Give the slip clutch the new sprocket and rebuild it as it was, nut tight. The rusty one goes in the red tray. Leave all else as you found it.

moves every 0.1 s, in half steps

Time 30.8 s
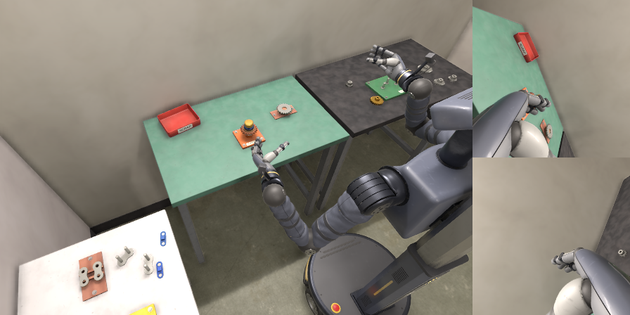C551 R633654499414489550548512587096t515488623i521606624m504606625r487607622l472604602e698725473 L533692424550487585578464448096t515512623i521394624m504394625r487393622l472396602e567760359

hold
R500494500 L500494500
R500482500e500482500 L500482500e500482500
R500466500e503466499 L500466500e503466499
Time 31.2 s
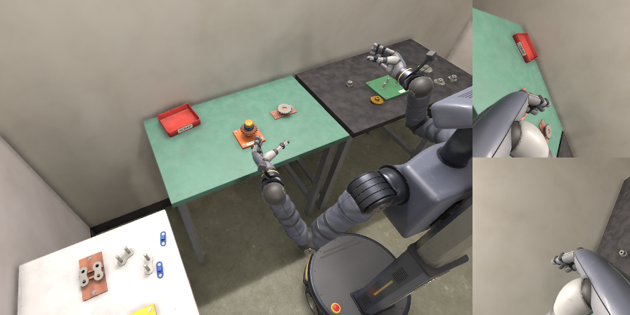C551 R633651499414489550548512587096t515488623i521606624m504606625r487607622l472604602e698723473 L533689424550486585578464448096t515512623i521394624m504394625r487393622l472396602e566759359

R501454498e500454500 L501454498e500456500
R503448499e494450504 L501446498e491452500
R500450500e495452502 L500450500e493454501
R500454500e497456501 L499456502e497456501
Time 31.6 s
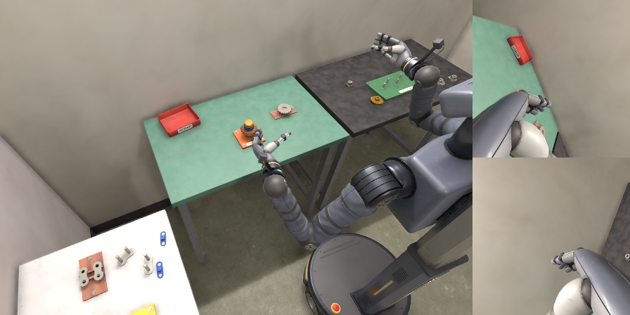C551 R633640499414489550548512587096t515488623i521606624m504606625r487607622l472604602e697713473 L533679424550487585578464448096t515512623i521394624m504394625r487393622l472396602e565749359

R500458500e500458500 L500460500e502460501
R500460500e503460499 L503460499e503460499
R500470500e507468495 L503468499e512464499
R500486500e507484495 L500484500e513478500
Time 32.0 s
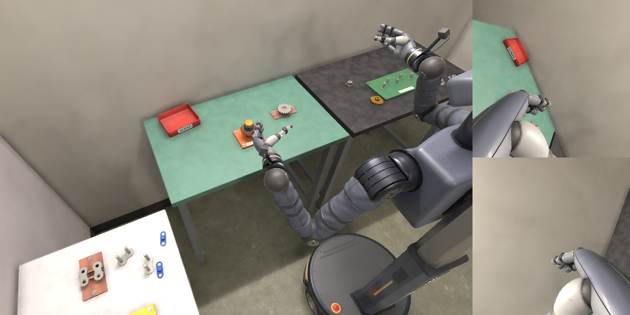C551 R633632499414488550549512587096t515488623i521606624m504606625r487607622l472604602e698705473 L533671424550487585578464448096t515512623i521394624m504394625r487393622l472396602e566740359

hold
R500500500
hold
hold
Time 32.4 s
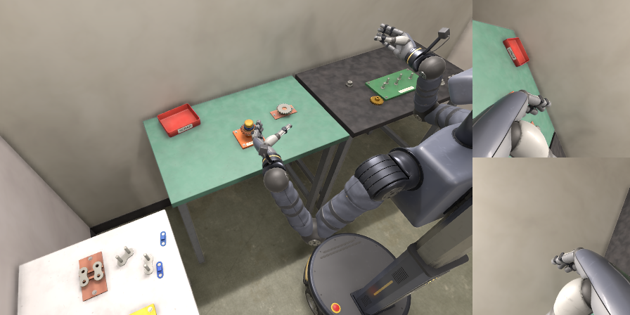C551 R633633499414489550548512587096t515488623i521606624m504606625r487607622l472604602e698704473 L533671424550487585578464448096t515512623i521394624m504394625r487393622l472396602e567739359

hold
B500500503
B501500510
B501500519
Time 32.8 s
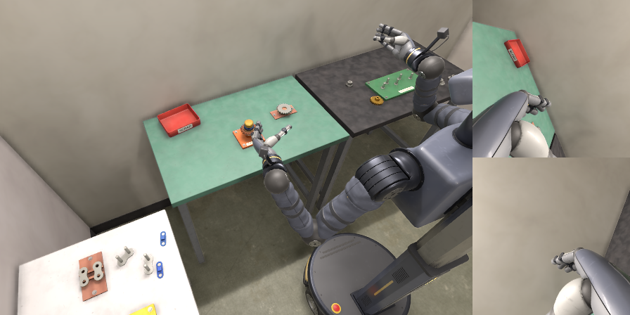C551 R631632499413488548547512588096t515488623i521606624m504606625r487607622l472604602e697704473 L532671422549487586579464450096t515512623i521394624m504394625r487393622l472396602e567739358

B502500528
B503500535
L499500497 B503500543
B503500550
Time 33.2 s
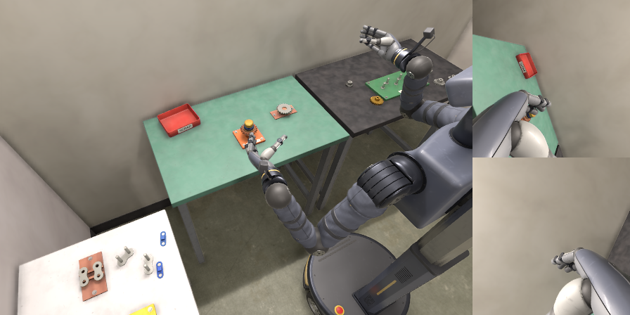C551 R616632496408489538537512592096t515488623i521606624m504606625r487607622l472604602e685704477 L526671408539487591584464459096t515512623i521394624m504394625r487393622l472396602e568739350

R498500499 L499500497 B504500557
B505500562
B505500567
R498500499 B505500572
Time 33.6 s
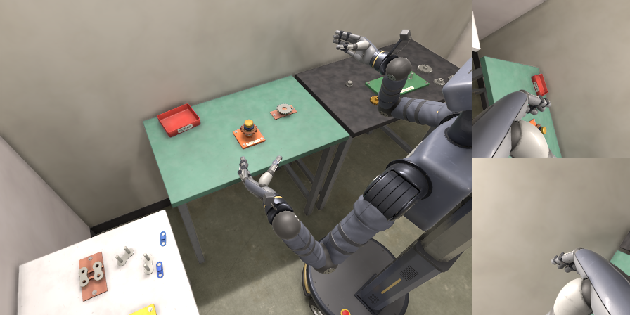C551 R594633489403489522521512597096t515488623i521606624m504606625r487607622l472604602e664704482 L519671387523487596589464473096t515512623i521394624m504394625r487393622l472396602e571739335

B505500576
B505500580
B506501582
L501500498 B506501583
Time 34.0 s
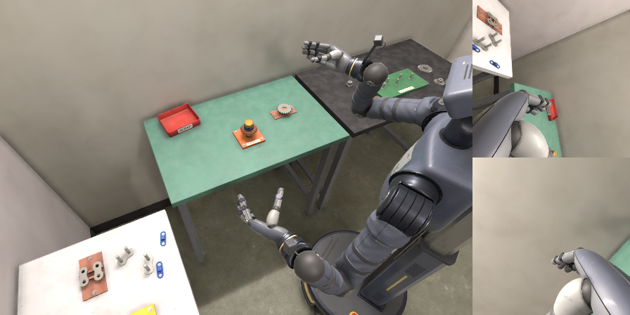C551 R566632472401489499498512599096t515488623i521606624m504606625r487607622l472604602e635704482 L517671356500487599593464495096t515512623i521394624m504394625r487393622l472396602e580739317

B506501583
B506501583
B506501582
B506500579
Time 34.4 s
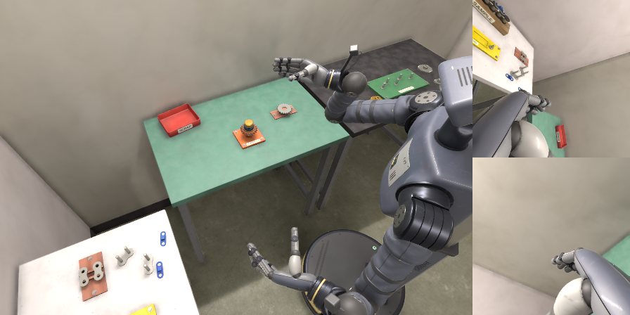C551 R541632447404489474473512596096t515488623i521606624m504606625r487607622l472604602e606704475 L523671323475487596592464518096t515512623i521394624m504394625r487393622l472396602e593739301

B505500576
B505500573
L502498501 B505500569
B505500563
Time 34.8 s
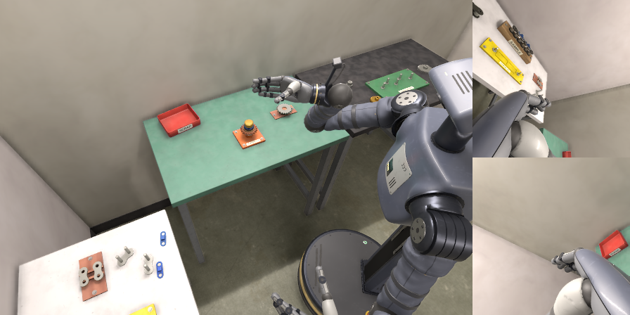C551 R524632418413489452451512586096t515488623i521606624m504606625r487607622l472604602e582704462 L536671294453486587584464540096t515512623i521394624m504394625r487393622l472396602e608739291

B504500557
B503500550
B503500543
R503498504 L499498502 B503500535
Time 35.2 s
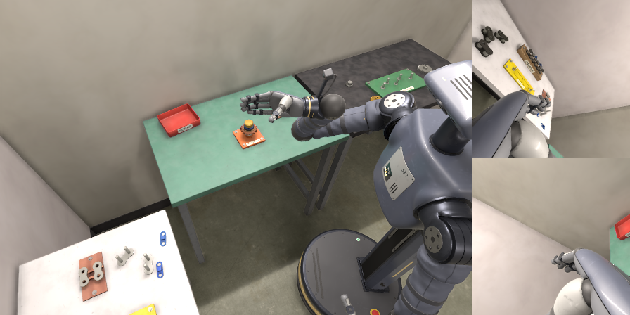C551 R517632400421489440439512578096t515488623i521606624m504606625r487607622l472604602e567704451 L548671278441486579578464552096t515512623i521394624m504394625r487393622l472396602e620739285

B502500528
B501500519
L501500503 B501500511
R503500504 L501500503
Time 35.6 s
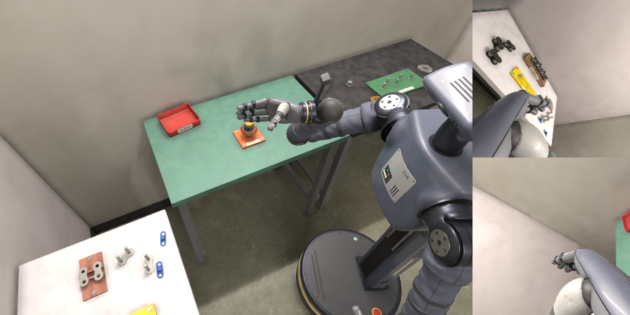C551 R515632393424489436435512575096t515488623i521606624m504606625r487607622l472604602e562704445 L552671273437486576575464556096t515512623i521394624m504394625r487393622l472396602e624739283

hold
R499500502
hold
hold
hold
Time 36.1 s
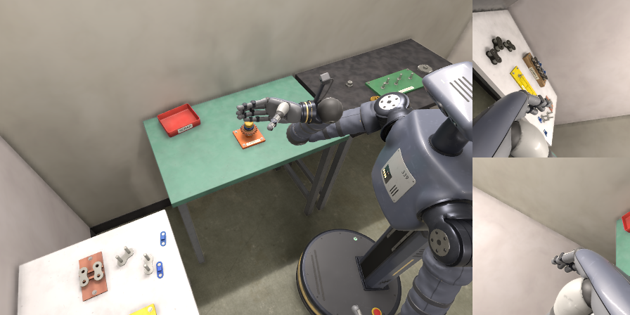C551 R515632394424489436435512575096t515488623i521606624m504606625r487607622l472604602e562704445 L551671273437487576575464556096t515512623i521394624m504394625r487393622l472396602e624739283

B505500500
B515500501
B528500502
B540500503
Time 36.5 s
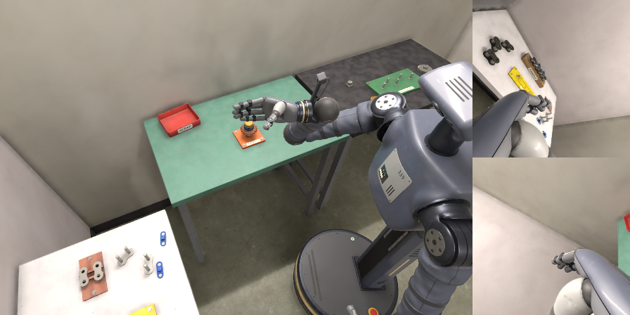C551 R511632394424488436435512575096t515488623i521606624m504606625r487607622l472604602e556704445 L547671273437486576575464556096t515512623i521394624m504394625r487393622l472396602e618739283

B550500503
B558500503
B562500503
B564500504
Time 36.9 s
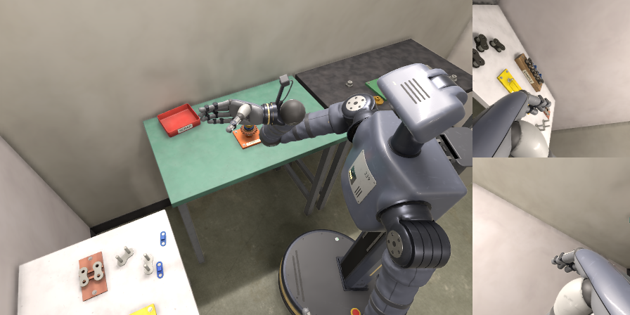C551 R485632392425489435434512574096t515488623i521606624m504606625r487607622l472604602e531704445 L522671273436487576574464556096t515512623i521394624m504394625r487393622l472396602e595739283

B563500504
B559500503
B552500503
B544500502
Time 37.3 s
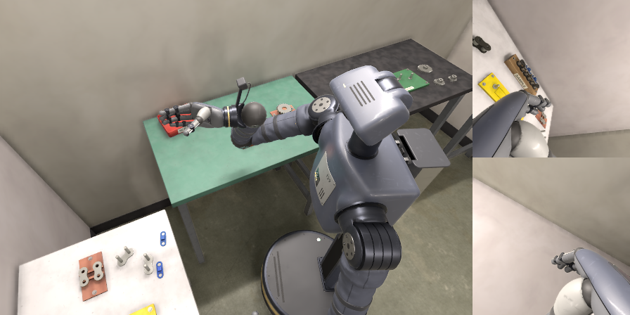C551 R458633391425489435434512574096t515488623i521606624m504606625r487607622l472604602e505704444 L497671271435487575574464557096t515512623i521394624m504394625r487393622l472396602e570739283

B534500502
B521500501
B509500500
B502500495
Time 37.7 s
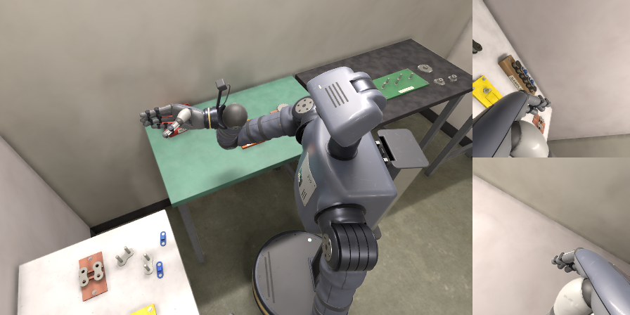C551 R447633390426489434433512573096t515488623i521606624m504606625r487607622l472604602e494704443 L487671271435487575574464557096t515512623i521394624m504394625r487393622l472396602e561739282

B501500485
B503500474
R496502504 L494500504 B505500464
B506500456
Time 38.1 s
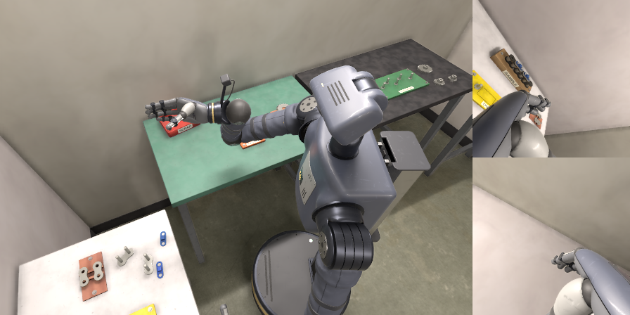C551 R449632399421489439438512578096t515488623i521606624m504606625r487607622l472604602e498704449 L480671277440486579577464552096t515512623i521394624m504394625r487393622l472396602e554739284

L498500504 B507500448
B508500441
R503500504 B509500435
B510500429
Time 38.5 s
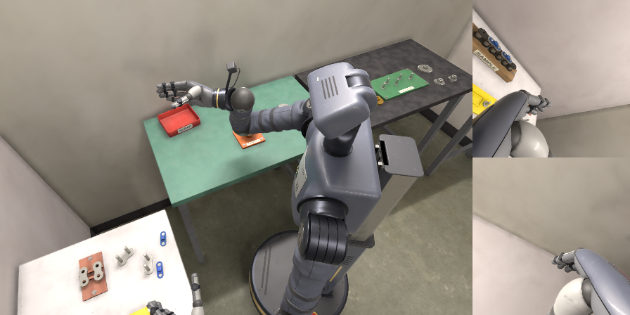C551 R453632422412488454453512587096t515488623i521606624m504606625r487607622l472604602e509704463 L462671297455486588585464538096t515512623i521394624m504394625r487393622l472396602e536739291

L496500503 B511499424
B511499421
B511499420
B512499419
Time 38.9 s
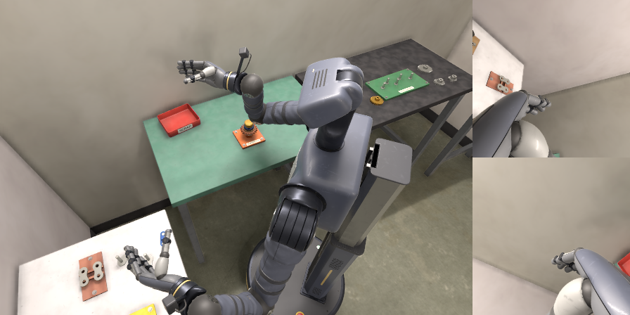C551 R463633452404489475474512596096t515488623i521606624m504606625r487607622l472604602e528704478 L443671328477487596592464517096t515512623i521394624m504394625r487393622l472396602e513739305

B512499419
B511499421
B510499425
B510499429
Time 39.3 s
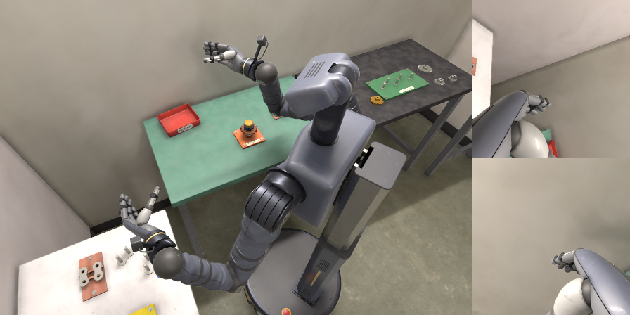C551 R480633479401489499498512599096t515488623i521606624m504606625r487607622l472604602e550704489 L431671363500487599593464495096t515512623i521394624m504394625r487393622l472396602e494739324

B510500434
B509500441
B507500448
B506500456
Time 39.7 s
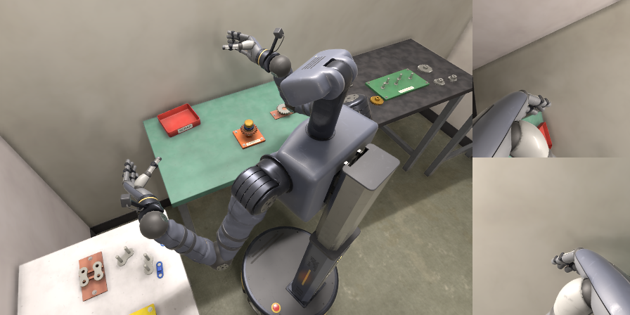C551 R496633495402489515514512598096t515488623i521606624m504606625r487607622l472604602e568704493 L429671389516487598591464480096t515512623i521394624m504394625r487393622l472396602e483739341

R500498496 B505500465
L502500496 B504500475
B502500485
R496500498 L498500495 B501500494
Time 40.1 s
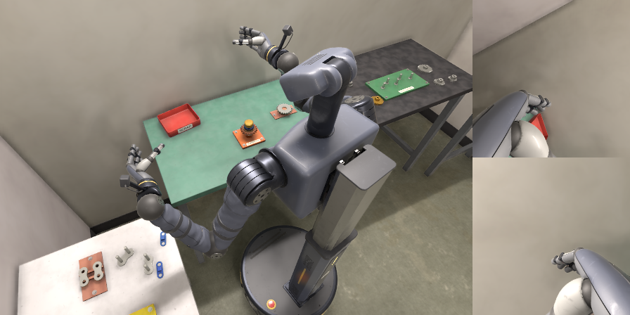C551 R507632503404489525524512596096t515488623i521606624m504606625r487607622l472604602e576704494 L429671404526487596589464471096t515512623i521394624m504394625r487393622l472396602e480739350

hold
hold
hold
hold
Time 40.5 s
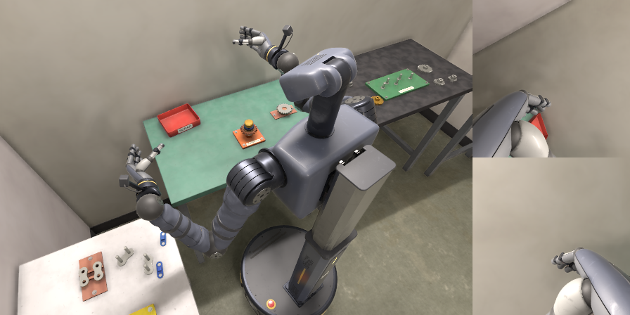C551 R506632502404489525524512596096t515488623i521606624m504606625r487607622l472604602e576704494 L429671403526486596589464471096t515512623i521394624m504394625r487393622l472396602e480739350

hold
Rr500498500
Ri501500500m501500500r500475500l501490505
Ri502500500m502500500r501445484l504460505
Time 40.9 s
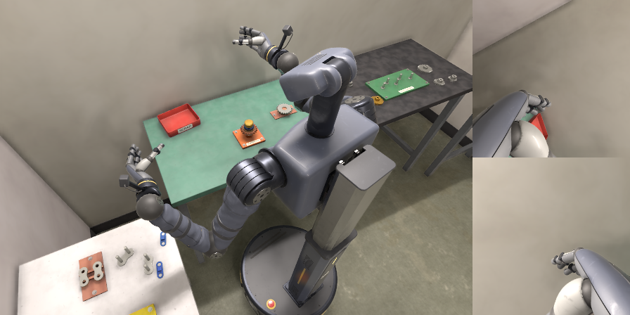C551 R506632502404489525524512596096t515488623i521606624m504606625r487601622l472603603e576704494 L429671403526487596589464471096t515512623i521394624m504394625r487393622l472396602e479739350

Rr502440459l507438484
Ri502500500r503460446l506447457
Rr501486461l503474455
Rr501498483l500497472
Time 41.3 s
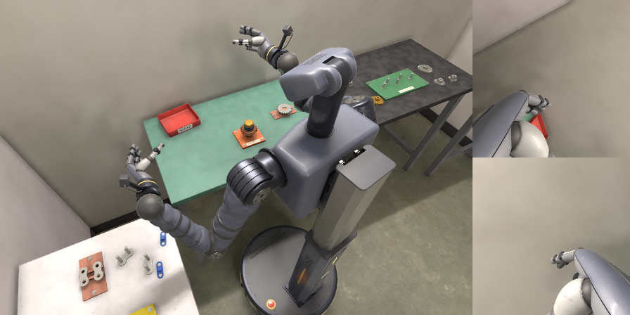C551 R506632502404489525524512596096t515488623i524605624m506606625r490540569l479538566e576704494 L429671403526487596589464471096t515512623i521394624m504394625r487393622l472396602e479739350

Rr500500495l500500493
Rl501500498
Rl501500498 Lr500503501
Li501500500m501500500r500525500l501510505
Li502500500m502500500r501555484l504540505
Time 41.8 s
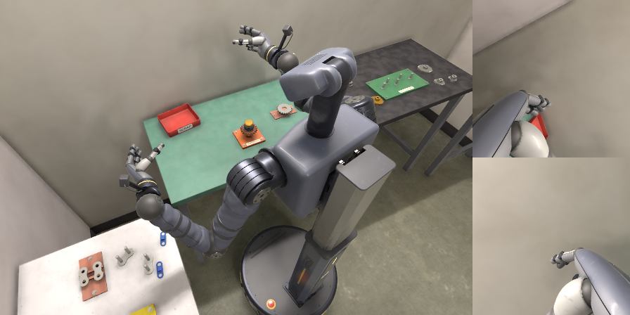C551 R506632502404489525524512596096t515488623i524605624m506606625r490540566l479539561e576704494 L429671403526487596589464471096t515512623i521394624m504394625r487400623l472397603e479739350

Rl500500499 Lr502560458l507562484
Li502500500r502540446l506553457
Ll503526455
Ll500503472
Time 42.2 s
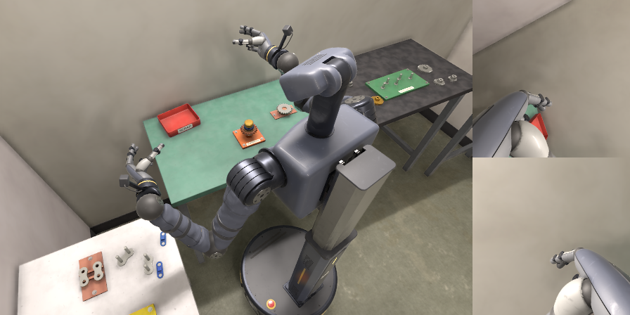C551 R506632502404489525524512596096t515488623i524605624m506606625r490540566l479539560e576704494 L429671403526487596589464471096t515512623i524395624m506394625r489460571l479462570e479739350

Lr501500495l500500493
R496502498502498496500t500505501i500492501m500495500 L503502504499502502500t500495501i500508501m500505500l501500496
R484514488507494486500t500512501i500485501m500488500 L506508519496512512500t500488501i500515501m500512500
R469530476517486470500i500486501m500488500 L511518537493524523500i500514501m500512500
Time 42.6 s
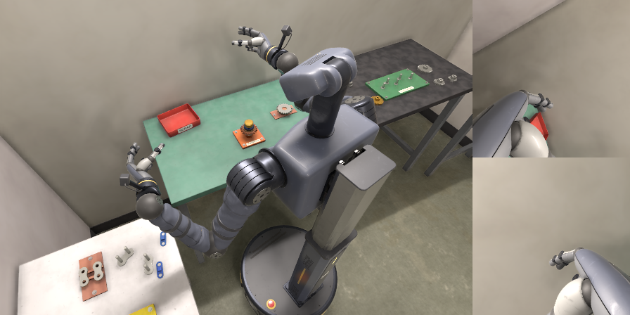C551 R505634501403492523522509597091t515493624i524597626m506601625r490540566l479539560e576704494 L430672405530489595589467468091t515507624i524403626m506399625r490460566l479461560e479739350

R453548464526478452500t500513500i500489500m500488500e522484518 L517530560489534535500t500487500i500511500m500512500
R444566455530472439500t500513500i500490500m500488500e522474522 L526540578482542545500t500487500i500511500m500512500
R447586454534470430500t500507500i500496500m500489500e522472522 L532548589473544554500t500486500i500510500m500512500
R456600458536468426500t500506500i500496500m500495500e523472520 L536552594467540557500t500494500i500504500m500510500
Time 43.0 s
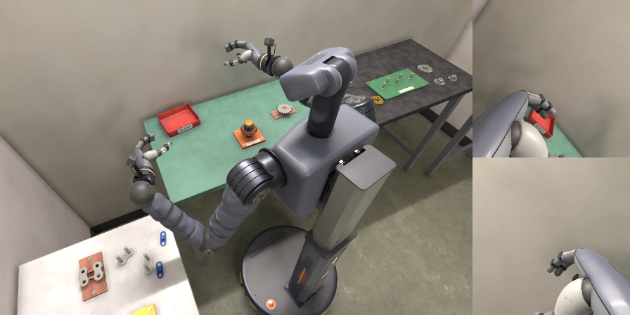C551 R494649492405531507501481598062t515508624i524584626m506586625r490540566l479539560e580700498 L436681420556514582583489445060t515491624i524418626m506415625r491460566l479461560e475737351

R473606469534468423500t500501500i500499500m501500500e525470521 L540558595464532556500t500495500i500503500m500505500
R493608479530468421500t500506500i500497500m500499500r500500499l500500499e523466520 L541562594460524554500t500499500m500501500
R513614491525468421500t500501500i500500499m500499500r500501500l501500500e531470520 L542566592457516550500t500494500i500505500m500502500r499499498l500499498
R530620499522468424500t500504500i500498500m500497500r500500499l500500499 L541568589457510546500t500499500i500501500r499500500l500499500
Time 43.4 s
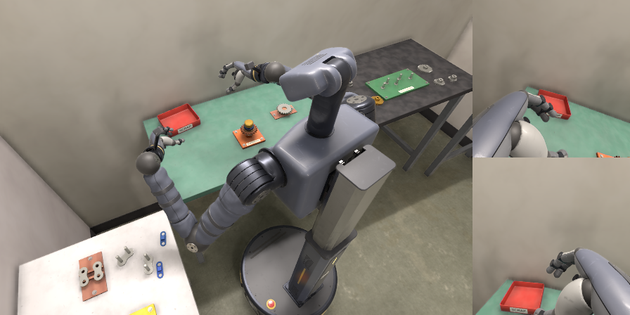C551 R493675486437577500464470588056t515512624i524582625m506584625r490540566l479539559e586693503 L445696440556558559572501430051t515486624i524421626m506419625r490460566l479461559e465732353

R546618507517472430500t500499500i500501500r500500501l500500501 L538566581460504540500t500495500i500503500m500504500r500500499l500500499e463478535
R556614512511474436500i500500501m500499500 L533560570465498534500t500501500i500499500m501500500r500500501l500500501
R560606514506476443500t500499500 L524544550475496523500i500499500
R558592513503480448500 L515528532484496514500r500500501
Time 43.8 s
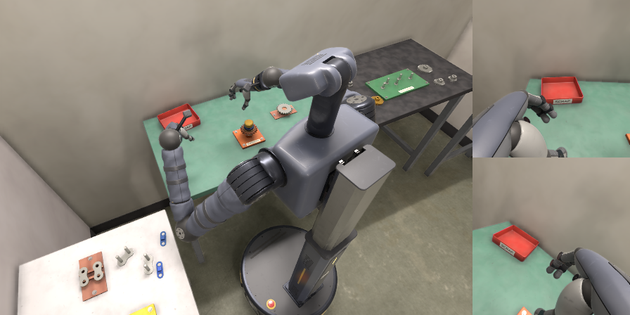C551 R504698488475597500438484577056t515511624i524583626m506582625r490540566l478539560e596693504 L450709453541581541570500429047t515484624i524422626m506422625r490460565l479461559e458728361

R544568510501486462500i500500499l500500499 L508512515m500499500
R528544507501492476500
R513520502499496488500
hold
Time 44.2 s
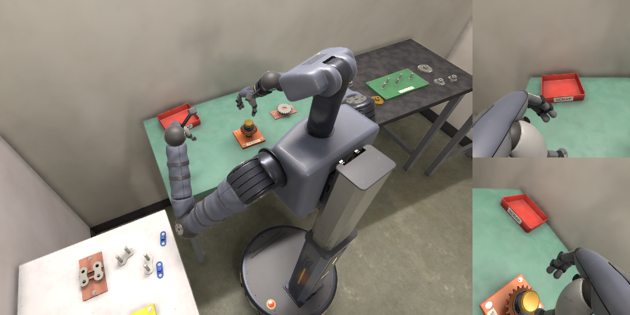C551 R513712490500600500429500570056t515511624i524582625m506582625r490540566l478539559e600693504 L452712456537585538571500430049t515485624i524421626m507420625r490460566l479461560e458727363

hold
hold
Le485488486
R500500500 Le462466464
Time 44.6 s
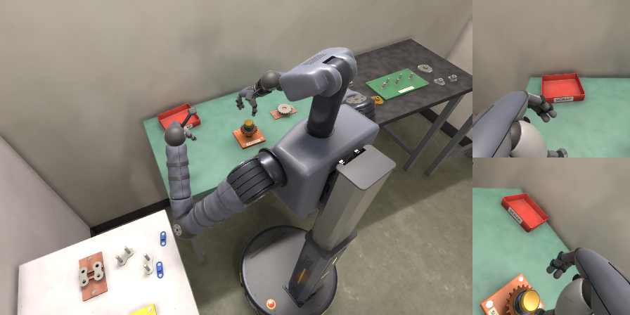C551 R513712490500600499429500570056t515511624i524583625m506582625r490540566l478539559e599693504 L452712456537585538571500430049t515485624i524421626m507420625r490460566l479461560e457727361

Le448448452
Le448440452
Le452436456
Le455432460
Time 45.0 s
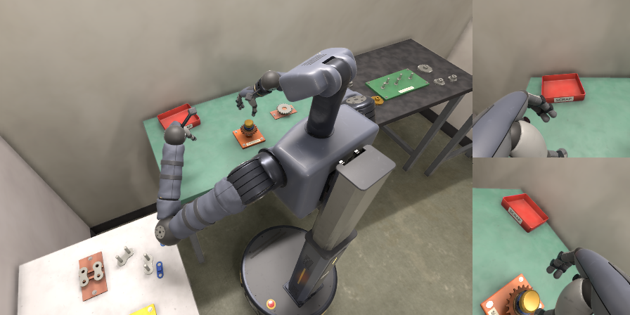C551 R513711490500600500429500570056t515511624i524583625m506582625r490540566l478539559e600693504 L452712456537585538571500430049t515485624i524421626m507420625r490460566l479461560e446714352

Le460432464
L500500500e465432472
L500500500500502500500e469434476
Le476444481
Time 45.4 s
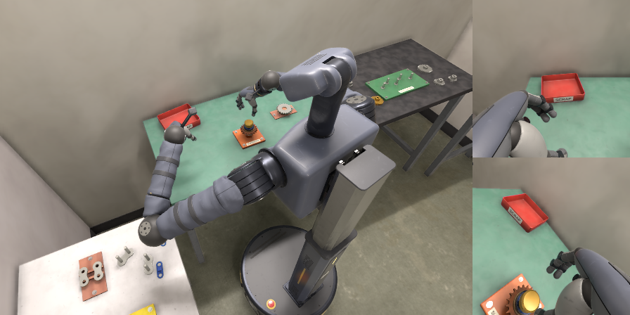C551 R513712490500600500429500570056t515511624i524583625m506582625r490540566l478539559e600693504 L452712456537585537571500430049t515485624i524421626m507420625r490460566l479461560e438700345

L500500500500500500500
hold
hold
hold
R500504500500516500500t500501500i500499500m500499500e488494501
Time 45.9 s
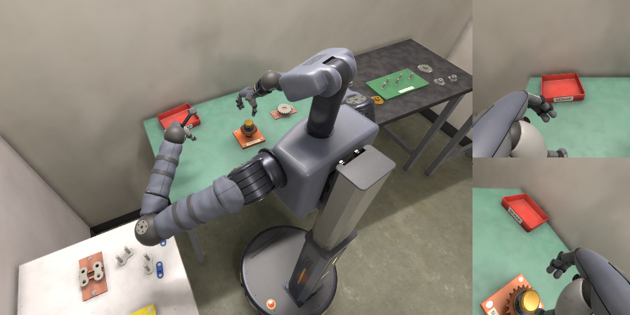C551 R513712490500600499429500570056t515511624i524583625m506582625r490540566l478539559e600693504 L452712456537585538571500430049t515485624i524421626m507420625r490460566l479461560e437696344

R502510501500534500500t500506500i500497501m500497500r500500498l501500499
R502518501500554500500t500503500i500496500r500500499l501500500e461492498
R502524501501568498500t500503500i500498500e451472505
R501524503501578498500t500507499i500496499m500496499r500501498l500501499e443442512
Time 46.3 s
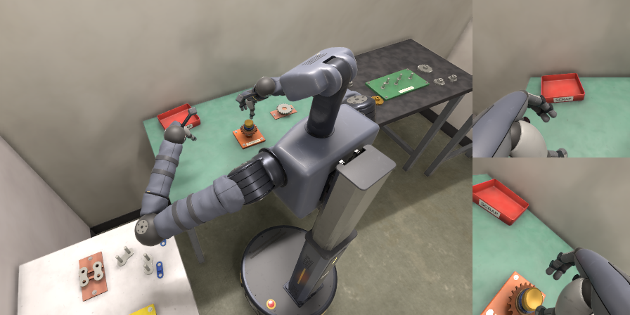C551 R514715490500600499459501591050t515515624i524579625m506580625r490540565l479539559e592691505 L452712456537585538571500430049t515485624i524421626m507420625r490460566l479461560e437696344

R502526501500580500500t499500500i500499500m500499500r500500501l500500501e441408516
R503526504500582500500t500499500l500500501e441392511
R506524505500582500500e440402499
R504522504500580500500i500501500e441430489 Le499496497
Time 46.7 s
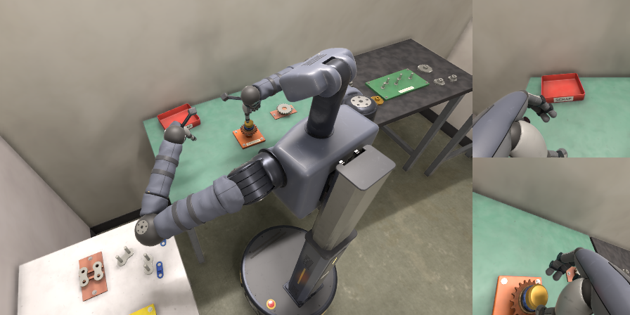C551 R514721491500600500518500598048t515516624i524578625m506578625r490540566l479539560e579671506 L452712456537585538571500430049t515485624i524421626m507420625r490460566l479461560e436697344

R504520502500574500500e449454486
R504516502500556500500e463474489
R502514501500538500500e478492491
R502506501500520500500
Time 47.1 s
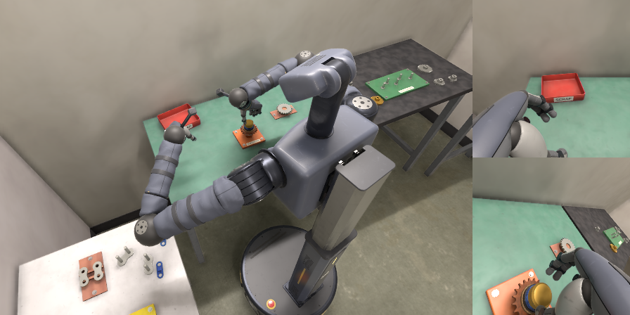C551 R515725492500600500558500582048t515515624i524579625m506578625r490540566l479539560e571664504 L451712456537585538571500430049t515485624i524421626m507420625r490460566l479461560e436696344

hold
L501500498
hold
R498502499t500502500i500497500m500498500
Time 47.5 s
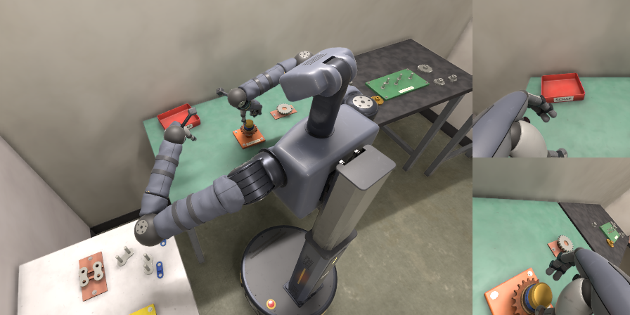C551 R515725492500600500560500580048t515515624i524579625m506578625r490540566l479539560e571664503 L452712456537585538571500430049t515485624i524421626m507420625r490460566l479461560e436696344

R499512497t500507499m500496499r500500499l500500499e494494499
R500524496t500502500m500498500r500501500l501500500e491484496
R500528496t500508499i499496500m500496499r500500499l500500499e490488497
R501526498t500498500i500500501m500501500r500500501l500500501e493494496 Le500502500
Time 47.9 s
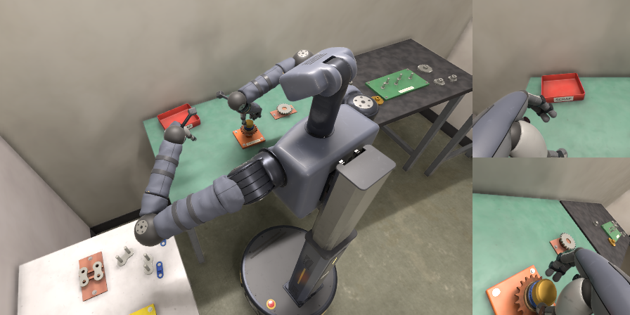C551 R515729491500600500560500580041t515520624i524576625m506575625r490540566l479539559e569662503 L452712456537585538571500430049t515485624i524421626m507420625r490460566l479461560e437695344

Ri500501500
R502508501t500496501
hold
Rt500503501i500495500m500497501r500500499
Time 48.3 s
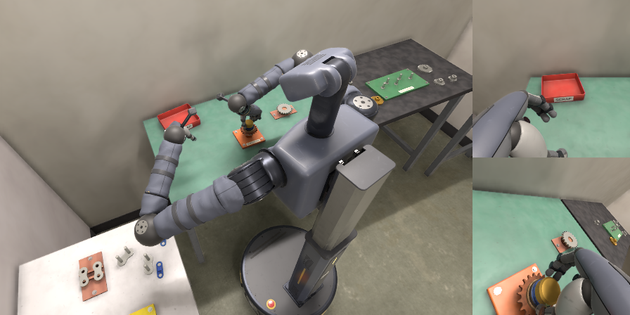C551 R515731491500600500560500580045t515517624i524576625m506576625r490540567l479539560e569662503 L451712456537585538571500430049t515485624i524421626m507420625r490460566l479461560e436696344

Rt500506500i500495500m500496500l500500499
Rm500495500
Rt500500499i500495500m500495500
Rt500508498i500497499m500497499
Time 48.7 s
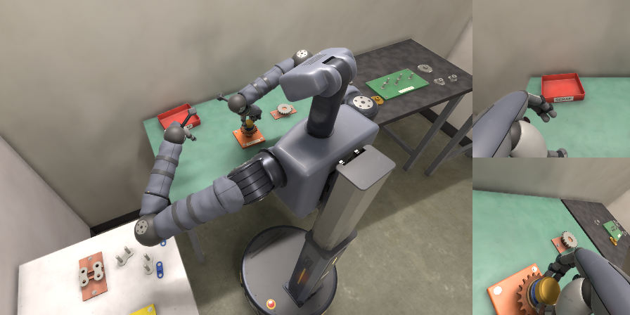C551 R515731491500600500560500580038t515519624i524571626m506572626r490540566l478539559e569662503 L451712456537585538571500430049t515485624i524421626m507420625r490460566l479461560e437696344

Rt502526493i499488497m500489496r500500498l501500498
Rt504542485i498482495m500483493r500500497
Rt505546481i497479494m499480492l501501497
R500498500500498500500i497478493m499479491r500500497
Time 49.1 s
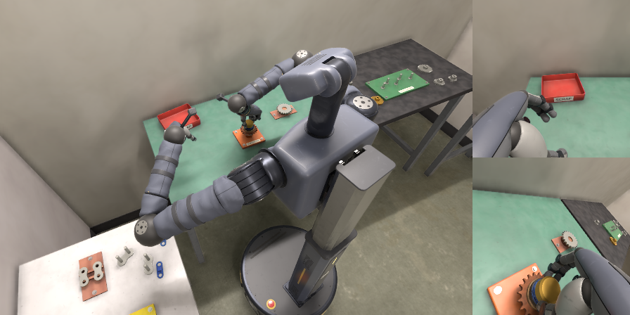C551 R515731491500600500560500580034t516522624i524571625m506571625r490540563l479540557e569662503 L451712456537585538571500430049t515485624i524421626m507420625r490460566l479461560e437696344

R502498501500486500500m499478491r500500497l501500498e502478501
R502498501500468500500t504542482m500479492l500500498e508462502 Le500500500
R501500503500436500500t503539484i498480494m501481493r500500497l500500498
R501498503500408500500t502536487i498482495m501484494l500500498e552466517
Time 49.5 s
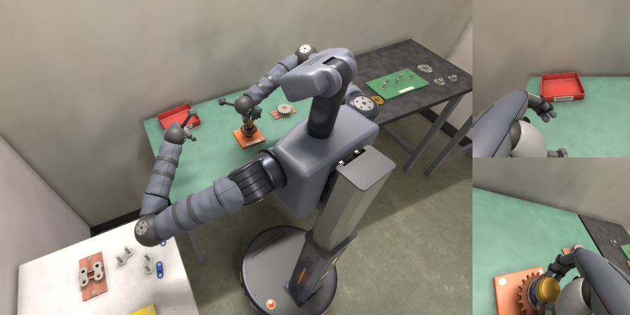C551 R515731491500600500529500596034t516522624i524570625m506571625r490540560l479540554e571657503 L451712455537585538571500430049t515485624i524421626m507420625r490460566l479461560e437696344

R501498503500394500500t501533489i498483496m500485495r500501497l500501498
R501500503500392500500t502530490i497485496m500486495l500501498
R501500503500392500500t502528492i498487497m500487496l500501498
R501500503500390500500t501525493i498488497m500489496r499501499
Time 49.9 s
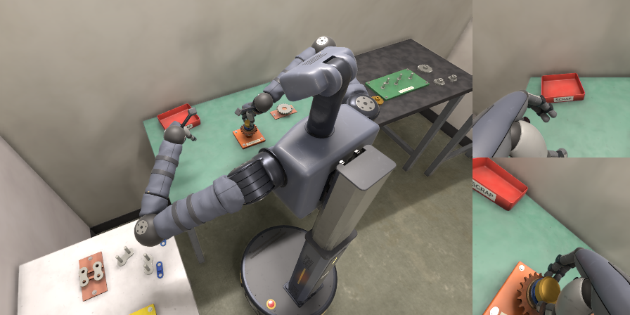C551 R515731491501600500451501587034t516521624i524570625m506571625r491541557l479541552e588652508 L452712455537585538571500430049t515485624i524421626m507420625r490460566l479461560e437696344

R501500503499390502500i498489497r499501499l500501499e604484507
R501500503499392502500t501525493i498489497
R501500503500404500500t501528492i498487497m500488496r500501499e558470495
R501500503500416500500t502533489i498484496m500485495r500502499
